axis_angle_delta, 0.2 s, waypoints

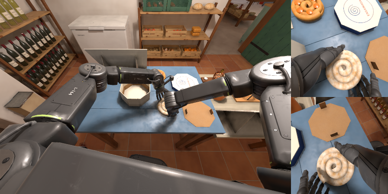R 476 -82 62, 71 25 -66, -41 -61 -68, 25, tips 58 73 72, 27 106 94, 5 117 97, -18 110 93, -38 89 83. L 508 -61 63, -52 -55 -66, -72 -14 68, 25, tips 58 -74 73, 27 -106 94, 4 -117 97, -18 -110 93, -38 -90 83. Base. Camera 127 13 599, 58 11 -81, 18 -98 0

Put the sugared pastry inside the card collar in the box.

right position: -0.2 -0.3 3.2; rotation: 0.58 -0.82 0.00 7.4; gripper: 2.2; thumb: 0.0 0.1 0.0; index: 0.0 -0.1 0.0; middle: -0.1 -0.6 0.4; ring: 0.1 -0.7 0.5; little: 0.0 -0.1 0.0
left position: 0.2 0.1 3.1; rotation: -0.53 0.85 0.00 6.8; gripper: 2.2; thumb: 0.0 0.0 0.0; index: 0.0 0.0 0.0; middle: 0.0 0.6 0.4; ring: 0.1 0.5 0.4; little: 0.1 0.0 -0.1
base: 0.0 0.0 0.0
